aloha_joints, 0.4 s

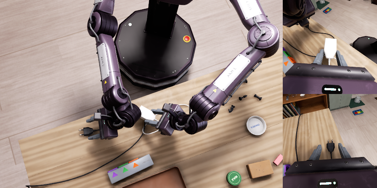R joints 71 -7 -44 33 -37 -99 -54, 717 -128 55, 28 -65 -71, -92 -40 0, 56. L joints 104 31 -119 68 -39 52 -140, 612 84 66, -8 -69 -72, -96 26 -14, 41. Torso joints 592. Camera 881 65 1236, -28 -3 -96, -25 97 4
[1.810, 0.543, -2.071, 1.194, -0.679, 0.915, -2.438, 0.37, 1.246, -0.114, -0.772, 0.568, -0.638, -1.735, -0.948, 0.51, 0.592]

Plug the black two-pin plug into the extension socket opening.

[1.810, 0.544, -2.071, 1.193, -0.679, 0.916, -2.438, 0.28, 1.250, -0.120, -0.780, 0.548, -0.623, -1.729, -0.945, 0.51, 0.592]
